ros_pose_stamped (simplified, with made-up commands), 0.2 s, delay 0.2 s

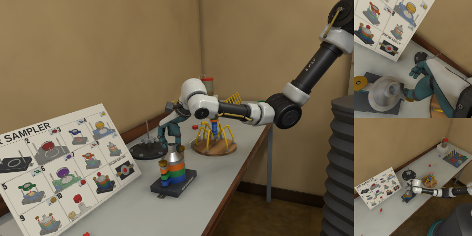R 512 -447 111, 0 1 -100, 47 -88 0, 39, tips 21 16 125, 24 70 125, 6 70 125, -10 40 66, -22 39 59. Base. Camera 796 370 461, -35 -90 -28, -92 38 -7
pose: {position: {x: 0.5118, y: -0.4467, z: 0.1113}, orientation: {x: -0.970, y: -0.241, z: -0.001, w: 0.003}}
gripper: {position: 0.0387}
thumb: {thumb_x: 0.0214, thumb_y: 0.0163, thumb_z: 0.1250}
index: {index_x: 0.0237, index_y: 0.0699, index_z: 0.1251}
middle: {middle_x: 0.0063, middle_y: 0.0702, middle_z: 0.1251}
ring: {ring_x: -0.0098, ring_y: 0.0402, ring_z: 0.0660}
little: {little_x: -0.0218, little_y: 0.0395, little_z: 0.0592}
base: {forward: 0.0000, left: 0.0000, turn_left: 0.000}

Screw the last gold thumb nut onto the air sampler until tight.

pose: {position: {x: 0.4813, y: -0.4458, z: 0.1110}, orientation: {x: -0.970, y: -0.242, z: 0.001, w: 0.000}}
gripper: {position: 0.0281}
thumb: {thumb_x: 0.0164, thumb_y: 0.0266, thumb_z: 0.1242}
middle: {middle_x: 0.0062, middle_y: 0.0702, middle_z: 0.1250}
ring: {ring_x: -0.0098, ring_y: 0.0401, ring_z: 0.0657}
little: {little_x: -0.0216, little_y: 0.0395, little_z: 0.0593}
base: {forward: 0.0002, left: -0.0002, turn_left: -0.001}
